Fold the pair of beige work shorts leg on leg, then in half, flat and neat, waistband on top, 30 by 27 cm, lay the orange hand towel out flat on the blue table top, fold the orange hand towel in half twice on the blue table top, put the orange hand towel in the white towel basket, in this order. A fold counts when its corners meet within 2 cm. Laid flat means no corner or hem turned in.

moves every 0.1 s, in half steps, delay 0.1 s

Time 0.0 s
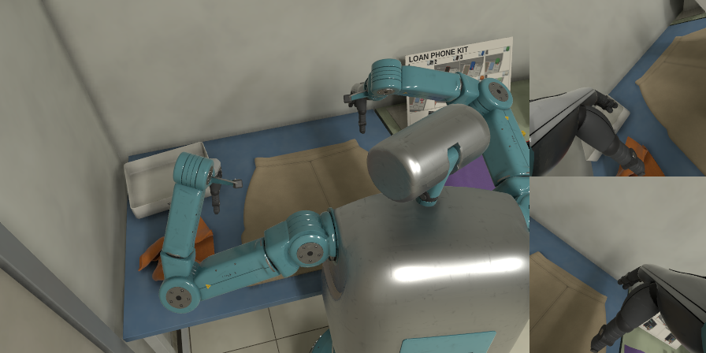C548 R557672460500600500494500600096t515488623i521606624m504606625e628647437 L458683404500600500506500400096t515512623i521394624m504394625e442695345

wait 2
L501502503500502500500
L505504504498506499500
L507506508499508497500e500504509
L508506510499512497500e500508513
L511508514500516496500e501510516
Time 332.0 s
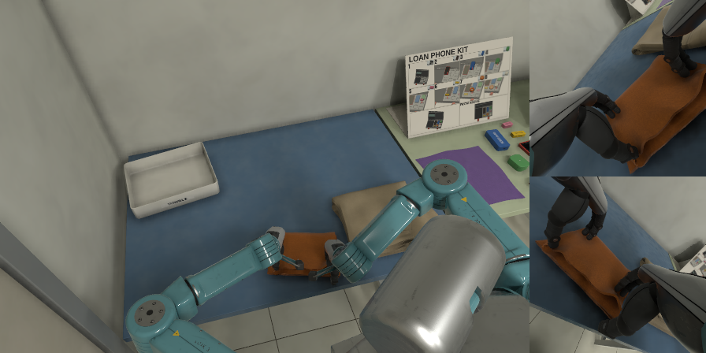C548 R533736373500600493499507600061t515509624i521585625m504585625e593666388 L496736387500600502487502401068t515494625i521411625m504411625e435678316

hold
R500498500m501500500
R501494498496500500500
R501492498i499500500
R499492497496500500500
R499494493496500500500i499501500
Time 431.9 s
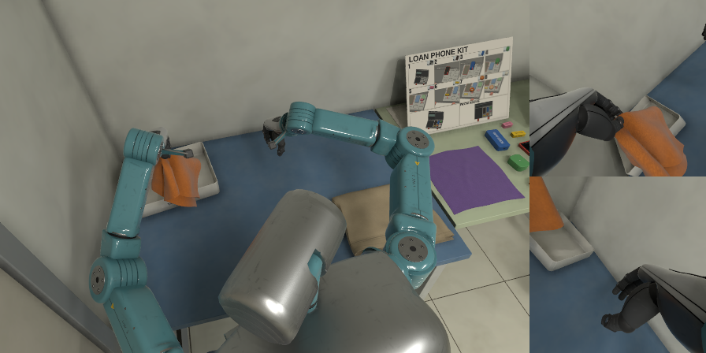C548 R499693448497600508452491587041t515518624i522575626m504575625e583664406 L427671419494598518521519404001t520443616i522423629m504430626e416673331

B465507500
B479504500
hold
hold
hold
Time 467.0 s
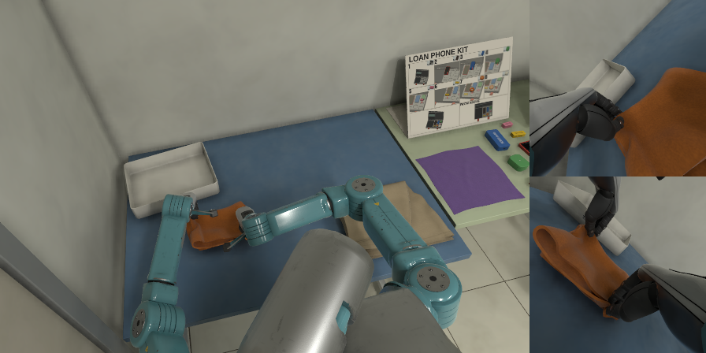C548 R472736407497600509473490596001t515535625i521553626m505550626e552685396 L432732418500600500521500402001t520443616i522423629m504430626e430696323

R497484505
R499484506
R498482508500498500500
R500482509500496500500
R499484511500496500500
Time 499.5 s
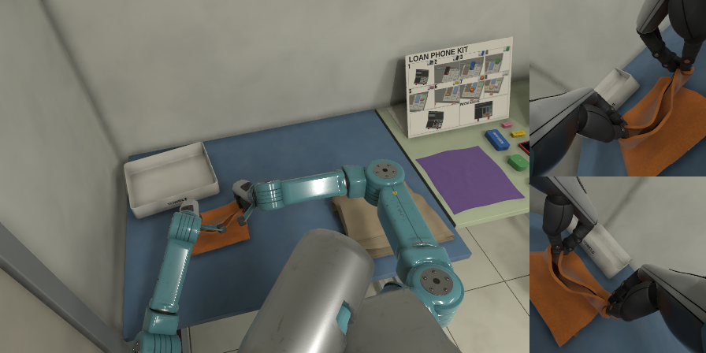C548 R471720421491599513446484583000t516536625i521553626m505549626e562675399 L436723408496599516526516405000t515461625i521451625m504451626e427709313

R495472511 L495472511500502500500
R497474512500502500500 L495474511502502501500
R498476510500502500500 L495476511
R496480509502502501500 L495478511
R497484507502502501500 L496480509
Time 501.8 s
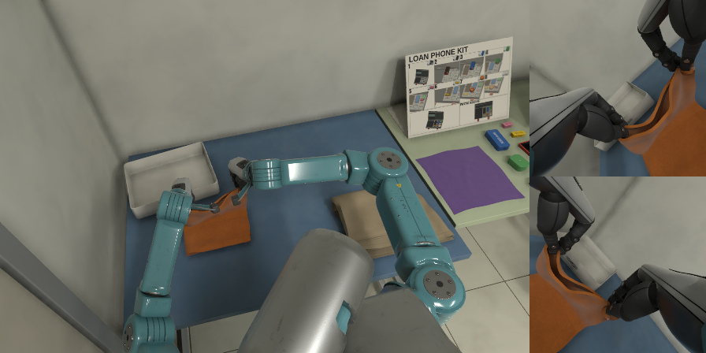C548 R470699423489598518450479584000t516536625i521553626m505549626e561665399 L435701410495598520525521405000t515461625i521451625m504451626e426699318

R506464492502500501500 L504464491504500502500e477472498
R507462490504502502500 L504464491504500502500e481476498
R508460488504502502500 L508460488504500500500e491480500
R508458486503500503500 L508458486504500500500e487478499
R511458485505500504500 L509458484504500502500e480472495
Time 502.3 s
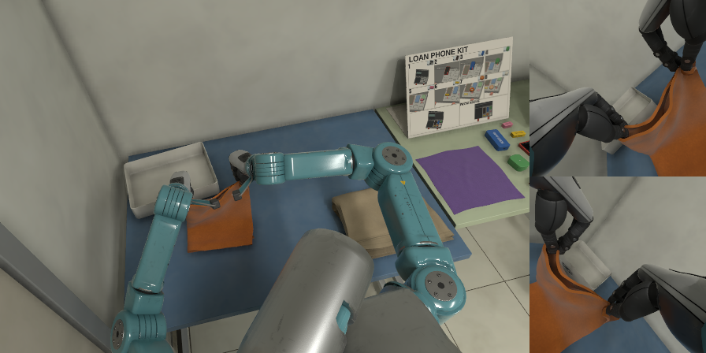C548 R472688420488597521451476584000t516536625i521553626m505549626e563660398 L437690407494597524525525406000t515461625i521451625m504451626e421692318

R514458484505502503500 L510460483504500502500e481472498
R514458484504502502500e508474497 L513458482505500503500e484472497
R515460483504502502500e511474496 L515460483506500501500e485470495
R516462483505500503500 L516460483504500500500e488474497
R517466486505500503500 L516466485504500502500
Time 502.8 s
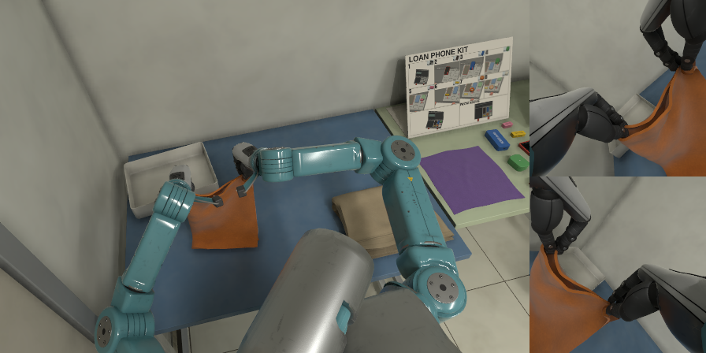C548 R476677415485596526452470583000t516536625i521553626m505549626e566654398 L440679402493596528524529408000t515461625i521451625m504451626e417684317

R521470488504502502500 L518470489504502502500
R525470489504502502500 L525470489504500500500e498478504
R531470490504502502500 L531470490506500501500e495466502
R537472491504500502500 L535472492e495460502
R541474492504500502500 L541474492504500502500e497460505
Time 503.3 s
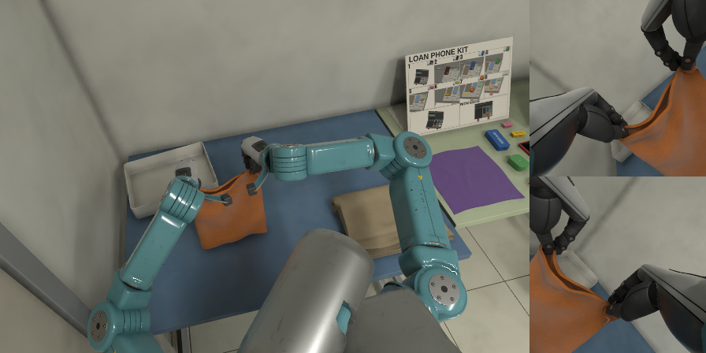C548 R482670413484594529454467582000t515536625i521553626m505549626e569652397 L446672400492594532524533409000t515461625i521451625m504451626e416680318

R542480495504502502500 L543476493504500502500e501460507
R542482495504502502500 L545482494504500500500e504464506
R542486495504502502500 L542486495504500500500e509474509
R542492495504500502500 L542492495504502502500e509478509
R539498496 L538498498e508476506
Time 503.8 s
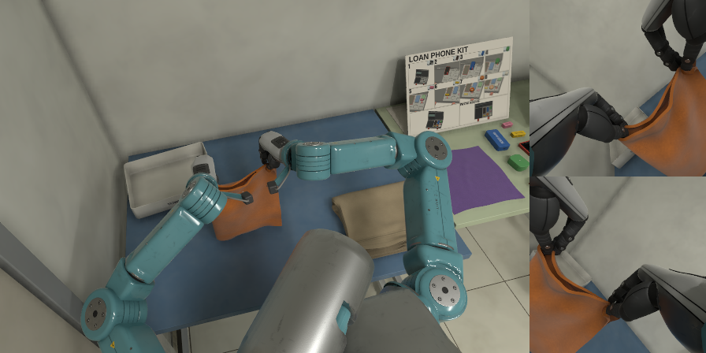C548 R494665411482593533455463581000t515536625i521553626m505549626e582651396 L458667398491593536523537410000t515461625i521451625m504451626e418669320

R538498498502500501500 L537498497502500501500e510480507
R537500497 L535498496
R536502499 L534500498503500499500
R533500500502500501500 L534500498e512482508
R532500497 L534500498502500501500e509470504
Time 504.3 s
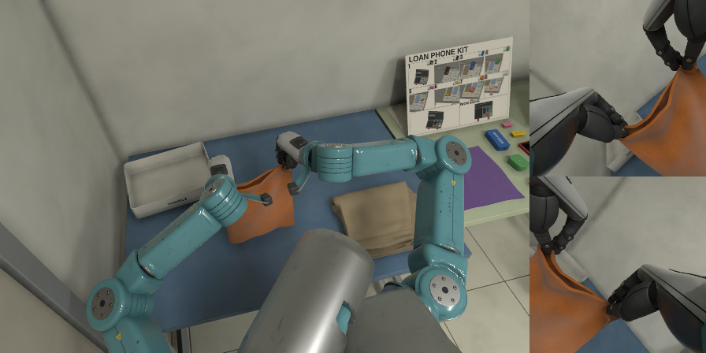C548 R503665411482592534456461581000t515536625i521553626m505549626e590652394 L467667398491592538523539411000t515461625i521451625m504450626e421666322

R530500496 L532500497
R529500498 L529500498502500501500
R528500502502500501500 L527500499
R526500501 L524500500
R522500499 L524500500
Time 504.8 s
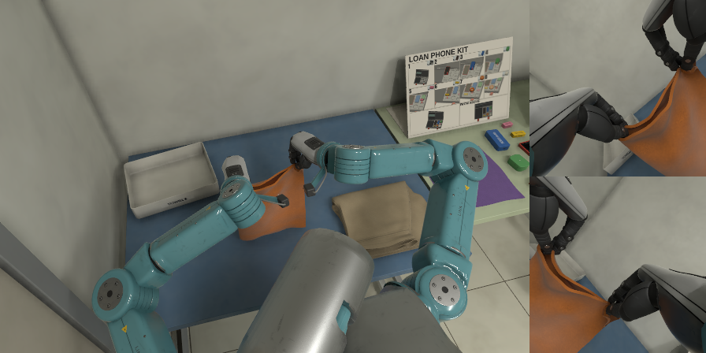C548 R511665411481592535456460580000t515536625i521553626m505549626e598654391 L474667397490592539523540411000t515461625i521451625m504450626e425662325

R518500499 L520500500502500501500
R511500501 L511500501
hold
hold
hold
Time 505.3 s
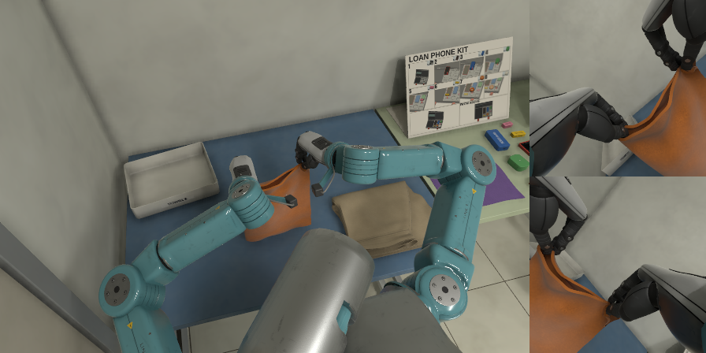C548 R514665411481591536456460580000t515536625i521553626m505549626e602655389 L478667397490591539523541412000t515461625i521451625m504450626e427662326

hold
hold
hold
hold
hold
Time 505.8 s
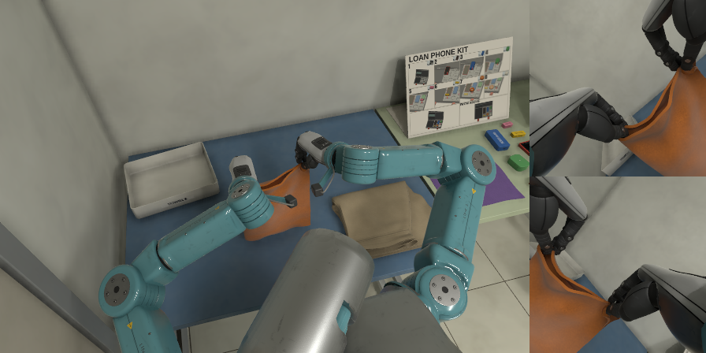C548 R514665411481592535456460580000t515536625i521553626m505549626e602655389 L478667397490591539523541412000t515461625i521451625m504450626e427662326

hold
hold
hold
hold
hold
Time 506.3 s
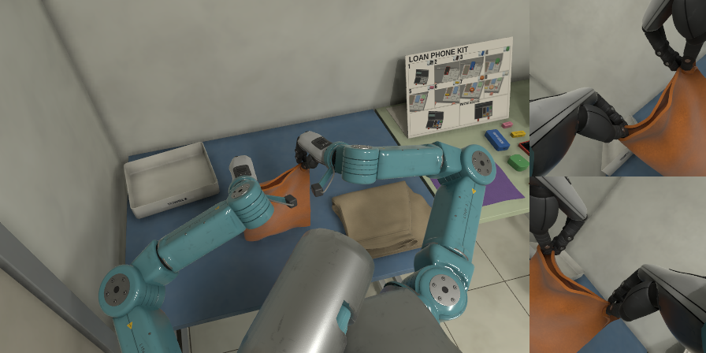C548 R514665411481592535456460580000t515536625i521553626m505549626e602655389 L478667397490591539523541412000t515461625i521451625m504450626e427662326

hold
hold
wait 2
R502508501 L501506503
R503516503 L502512505
R503522508 L503518508
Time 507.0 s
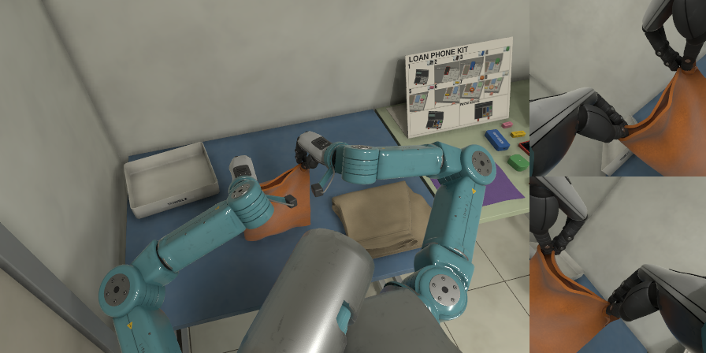C548 R514666411481591536456460580000t515536625i521553626m505549626e603656389 L478668398490591539523541412000t515461625i521451625m504450626e427662326

R504522511 L502518510
R503522512 L499520511
R500522513 L499518513
R499522517 L499518517
R497520521 L497518521
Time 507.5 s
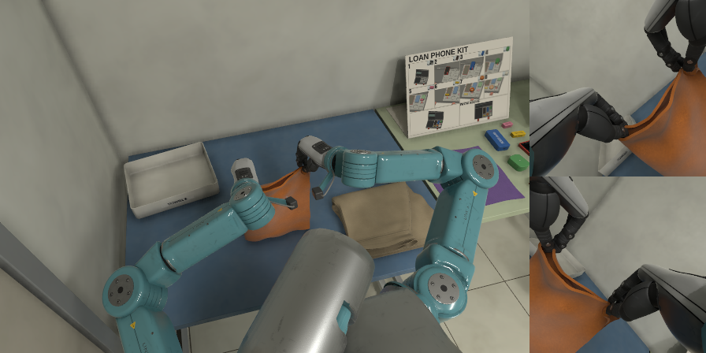C548 R515671413481592535456460580000t515536625i521553626m505549626e604659389 L478672400490591539523541412000t515461625i521451625m504450626e428665327

R495518526 L495516524498500499500
R488514530 L491514529
R487514534498500499500 L487514534
R484514535e489500506 L484516535498500499500
R484516535 L484516535
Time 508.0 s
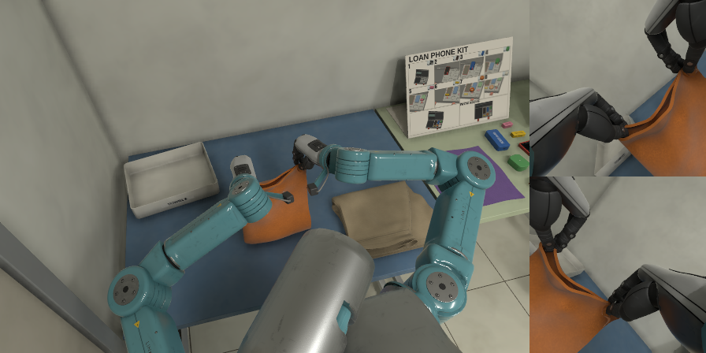C548 R512676421481592534456461581000t515536625i521553626m505549626e603661390 L476677408490592538523540411000t515461625i521451625m504450626e430668328

R487516534500500500500 L486518535
R487522534498500499500 L487522534e505504504
R487524534 L488524532498500499500
R488526532 L488524532
R488526532498500499500 L488526532
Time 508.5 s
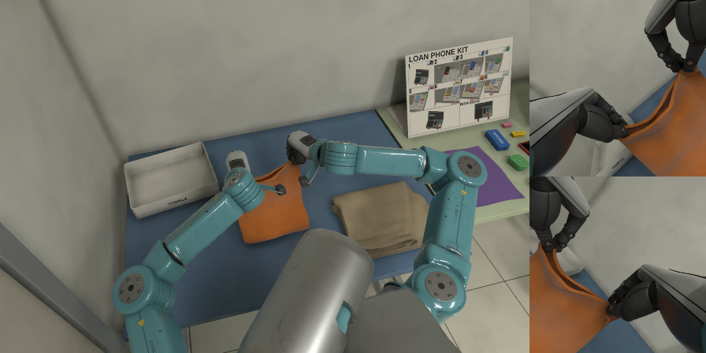C548 R508682430482592533456462581000t515536625i521553626m505549626e600664392 L472683417490593536524538410000t515461625i521451625m504450626e431669329

R489528533 L488528532500500500500
R488528532 L488528532498500499500e506500501
R488530530498500499500 L488530530e507488503
R488528530 L490528531e507484503
R488528530 L488528530498502499500e509486504
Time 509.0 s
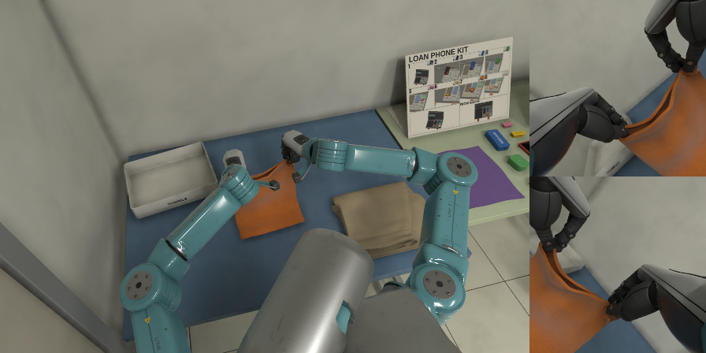C548 R506689439483593532455464582000t515536625i521553626m505549626e597666393 L469690425491593535524536410000t515461625i521451625m504450626e434669330

R488528532 L488528532e513486506
R488526532498500499500 L488524532e516488508
R488526530 L488524530500500500500e520498509
R489524528 L488524530
R489524528500500500500 L489524528498500499500
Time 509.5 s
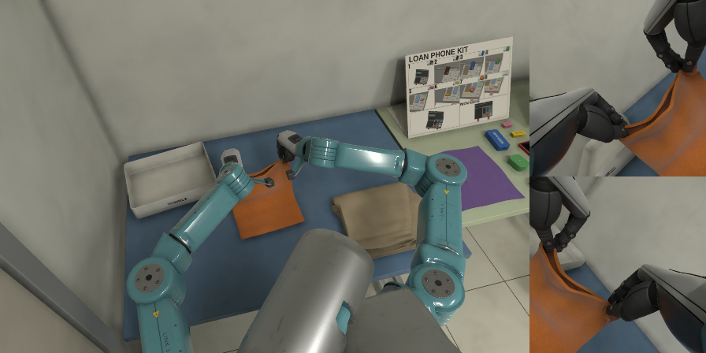C548 R502696447483594531455465582000t515536625i521553626m505549626e592669395 L466697433491594534523535409000t515461625i521451625m504450626e439667332

R489524528 L490524526
R490522526498500499500e482502505 L490524526
R491520524e485500504 L488522525500500500500
R491518524 L491520524
R492520523 L492520523498500499500
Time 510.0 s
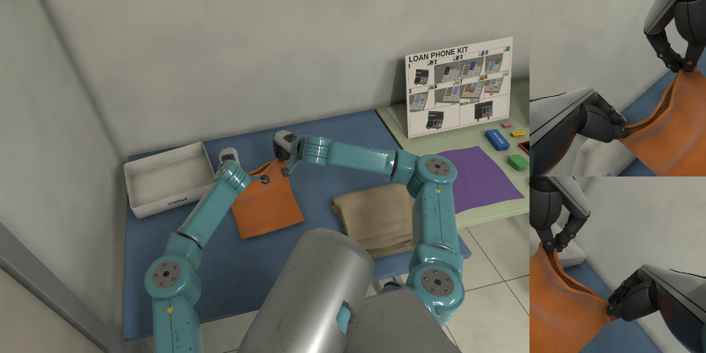C548 R500702454484594529455466583000t515536625i521553626m505549626e588670396 L463703440492594533523534409000t515461625i521451625m504450626e447670334

R492520523 L492518523
R493518519498500499500 L493516521
R494514517 L494516517
R495512515 L495516511500500500500
R494512513 L496512509
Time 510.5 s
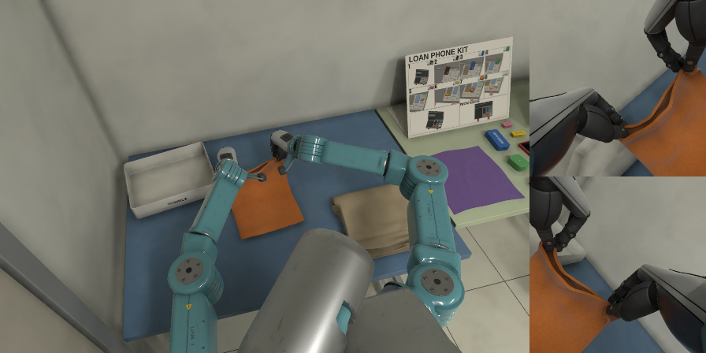C548 R498707459484595529454468583000t515536625i521553626m505549626e584672397 L462708445492594532523533408000t515461625i521451625m504450626e458671336

R496506509 L495504506
hold
hold
L500500500
hold
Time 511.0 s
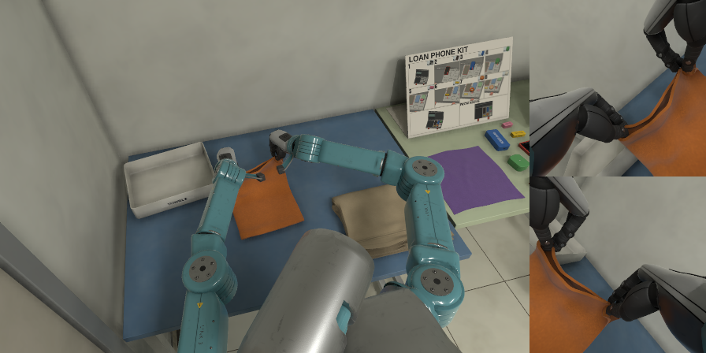C548 R497708460484595529454467583000t515536625i521553626m505549626e584673397 L461709446492594532523533408000t515461625i521451625m504450626e462671336

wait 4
R503502493 L502500496
R505504485500502500500 L504502491500498500500
R507504481 L506504483
R507504479 L507504479
R509506476 L507506475e447498491
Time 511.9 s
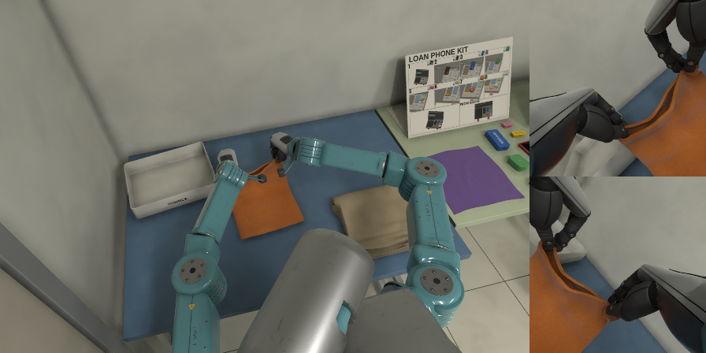C548 R499709457485594529455467583000t515536625i521553626m505549626e586673397 L462709444492594532524533409000t515461625i521451625m504450626e452672335

R510508474 L508506473
R511510472500502500500 L507508470498498499500
R512512470 L507510470
R511514467498502499500 L509512471
R511514467 L510512469
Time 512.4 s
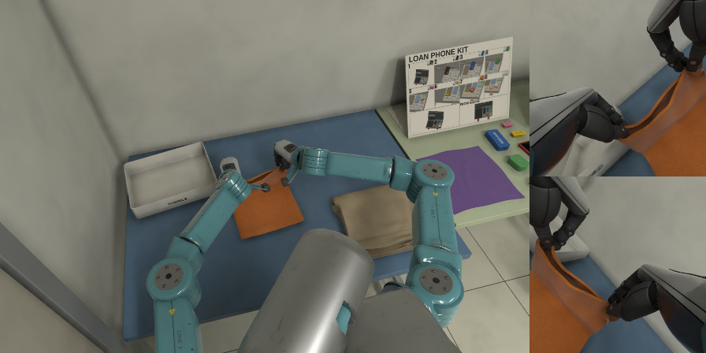C548 R501711451485594529456467584000t515536625i521553626m505549626e590674395 L464711437492595531525533409000t515461625i521451625m504450626e443672333

R511516467 L511514467
R511518467498500499500 L511516467498500499500
R510520465 L510518469
R511520466498500499500 L510522469
R511522467 L510524469497500501500
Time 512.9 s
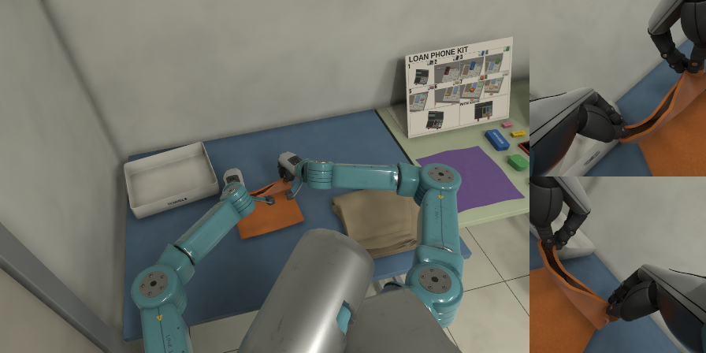C548 R504716441485595528456468584000t515536625i521553626m505549626e595677393 L467715428492595531525532409000t515461625i521451625m504450626e434676330

R510522469498500499500e513500495 L509524471
R510524469 L509522471498500499500e485504493
R510524469498500499500 L509524471
R509524471 L508524473498500499500
R508524473496500498500 L510524474496500498500
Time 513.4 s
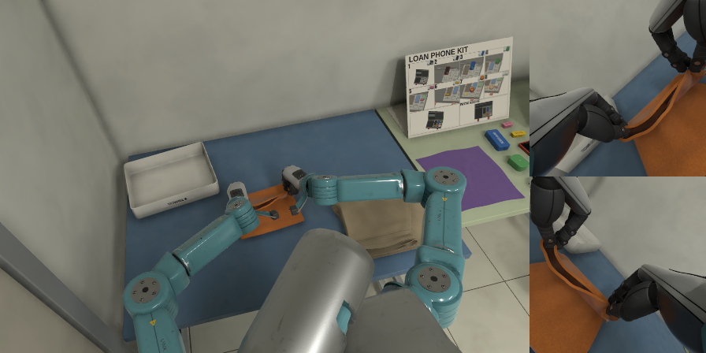C548 R506722433486595527456469584000t515536625i521553626m505549626e598678392 L469722421492595530525531408000t515461625i521451625m504450626e431678328

R509524476 L509524476
R509524476 L506524477
R508524477 L506522478497500501500
R506522478498500499500 L507522481
R507520481 L506520483498500499500
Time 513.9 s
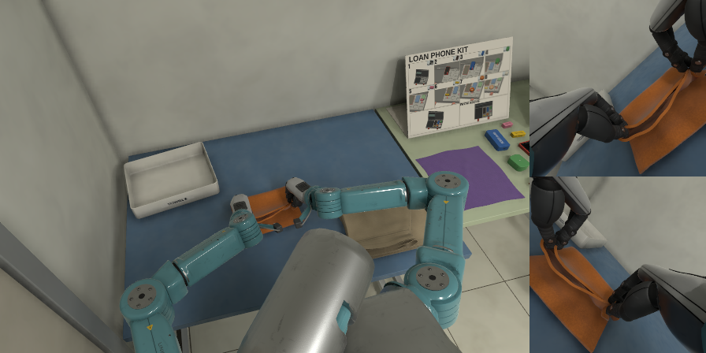C548 R509727427486596526456471585000t515536625i521553626m505549626e599680391 L471727415492596528526529408000t515461625i521451625m504450626e429681326

R506516483498500499500 L505518485498500499500
R504516486 L507516485
R503514488498500499500 L505514489498500499500
L503508495
R501502498
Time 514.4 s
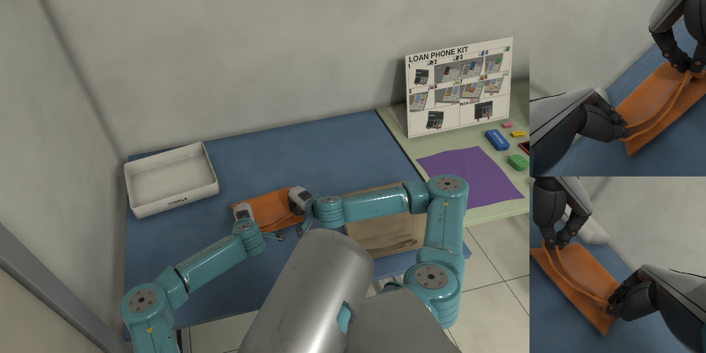C548 R510732422487596524456472585000t515536625i521553626m505549626e600682390 L472732411493596527526528407000t515461625i521451625m504450626e428684325

hold
hold
R501504498 L499502497
R504506495498500499500 L498504495
R505508494 L499508493498500499500
R503508493 L499508493
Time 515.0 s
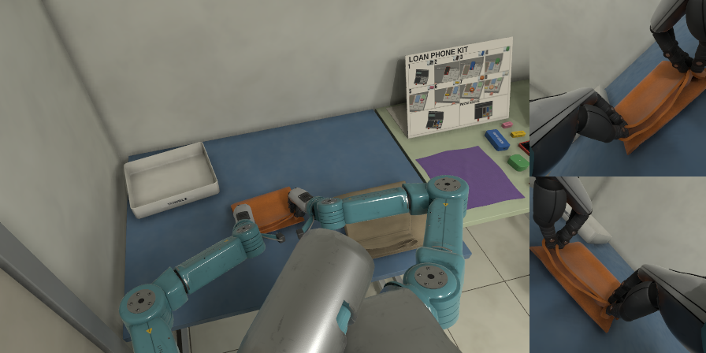C548 R510733422487596524456473585000t515536625i521553626m505549626e601682390 L472733410493596527526528407000t515461625i521451625m504450626e428685325

R503510493498500499500 L499508493497500501500
R503508493 L498508495497500501500
Le499494502
hold
hold
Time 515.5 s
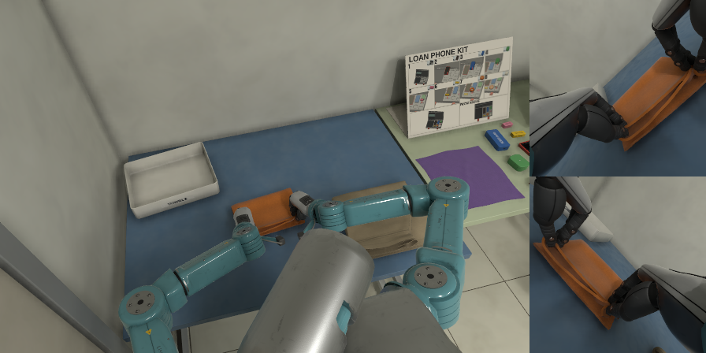C548 R511735420488597523456474586000t515536625i521553626m505549626e601683389 L472735409493597525526526407000t515461625i521451625m504450626e427685324

hold
R503500499494500495500i499486495m499493496 L499500497493500497500
R503500499486500492500t501513495i500493497m499499498 L499498497485500495500t501486494i500508496m500501497
R501498498483500490500t500499498i500506499m499511499 L499498497480500495500t500502498i501493500m500490499
R502500496481500489500t500491499i499515500m500518500 L502498496480500495500t500513499i500483501m500488499
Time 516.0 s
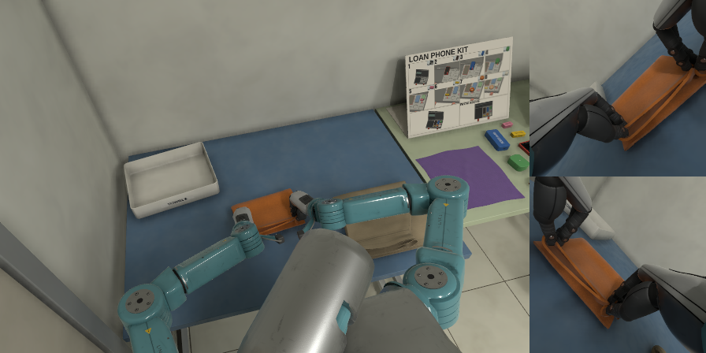C548 R511735420491598517455481587000t515536625i522551626m504550626e600682390 L472734408495598518526519405000t515460625i522449626m504449625e428683325

R502498496482500492500t500489500i499517499m500517500e488482508 L502498496481500493500t500515500i499482500m500484500
R501498498482500492500t500490500 L502498496481500493500t500513501i499486500m500488501
R501496498483500490500t500496500i500505500m500503500 L501496498480500495500t500505500i500495499
R501496498483500490500i500501500 L501496498480500495500m500498500
R501496498482500492500i500499500 L501496498481500493500i500501500
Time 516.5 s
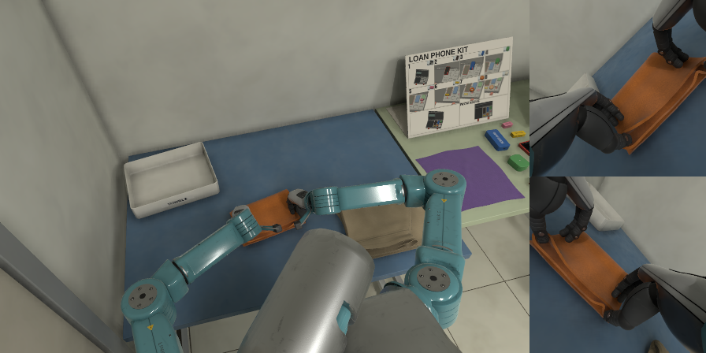C548 R512734418500600500454500589028t515525624i521569626m504569625e597678392 L472734406500600500527500404028t515474624i521431625m504431625e431680327

R501496498482500492500 L501496498483500494500
R501498498485500493500 L501498498485500495500
R500498500491500496500 L502498501488500497500
R500494500 L500494500
R500488500 L501490498502502501500
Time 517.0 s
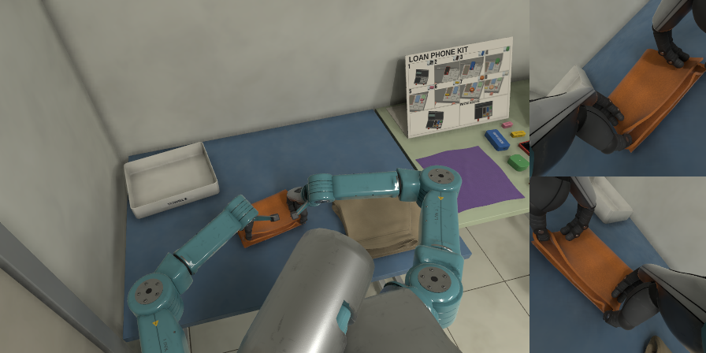C548 R513733418506599488454513588028t515525624i521568625m504568625e594677393 L473733406504599487527486405028t516474624i521431625m504431625e434679329

R499482497504500502500 L502484496505502503500
R500480496505500503500 L503480495505502503500
R501476494507500503500 L505476494506502501500
R502474492507500503500 L505474494508502502500
R502474492507500503500 L506474492508502502500e486482496
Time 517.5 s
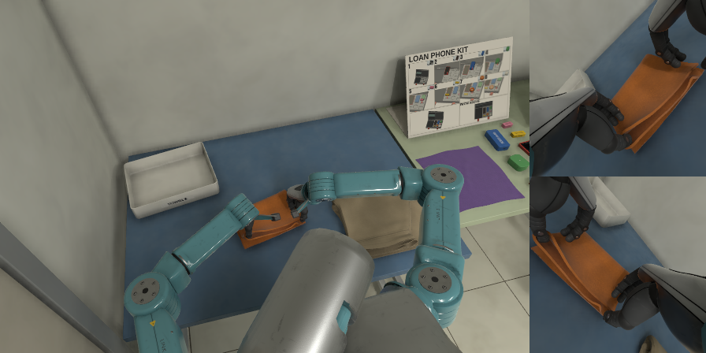C548 R513728417504600492454509588028t515525624i521568625m504568625e596675393 L474728405503600491525491404028t516474624i521431625m504431625e431677328

R502476492505500503500 L507476490505502503500
R502480492504500502500 L506482492504502502500
R499486493504500502500 L505486494504502502500
R499492497
L501496498
